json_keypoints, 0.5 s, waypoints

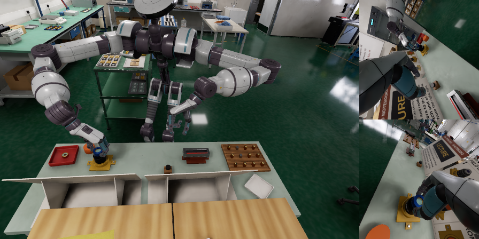R 725 -85 103, -2 0 -100, 3 100 -1, 39, tips 20 26 153, 31 86 155, 6 85 154. L 581 284 212, 41 13 -90, -32 95 -1, 23, tips 22 -28 154, 22 -88 155, 9 -54 92. Camera 1249 416 826, -77 -15 -62, -24 97 7
{"right": {"points": [727.5, -84.5, 223.1, 724.3, -114.5, 103.3, 725.9, -55.8, 103.0], "thumb": [20.3, 26.5, 153.0], "index": [30.7, 85.9, 154.5], "middle": [5.9, 85.3, 154.1]}, "left": {"points": [531.9, 268.9, 320.0, 574.6, 304.7, 211.7, 588.2, 264.0, 212.1], "thumb": [21.8, -27.6, 153.5], "index": [22.1, -88.2, 154.6], "middle": [8.7, -53.8, 92.4]}}

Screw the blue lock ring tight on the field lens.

{"right": {"points": [726.4, -85.0, 223.0, 711.6, -102.2, 103.1, 737.4, -66.5, 102.9], "thumb": [23.6, 50.5, 147.1], "index": [29.8, 69.7, 150.5], "middle": [6.3, 77.7, 152.0]}, "left": {"points": [532.0, 269.6, 320.1, 574.7, 305.6, 211.8, 588.4, 264.7, 212.1], "thumb": [22.5, -28.3, 153.5], "index": [21.7, -87.8, 154.5], "middle": [8.7, -53.9, 92.6]}}
